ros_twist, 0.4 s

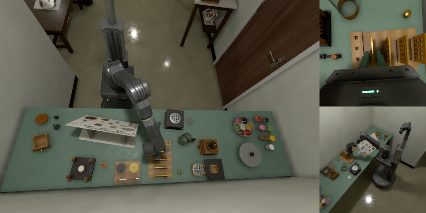R 607 332 883, 1 44 -90, 100 -3 0, 22. Base. Camera 700 159 2003, -37 15 -92, 5 99 14

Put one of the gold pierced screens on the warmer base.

twist: {linear: {x: 0.000, y: 0.013, z: -0.059}, angular: {x: 0.00, y: 0.00, z: 0.00}}
gripper: {position: 0.022}
cmd_vel: {linear: {x: 0.000, y: 0.000}, angular: {z: 0.000}}
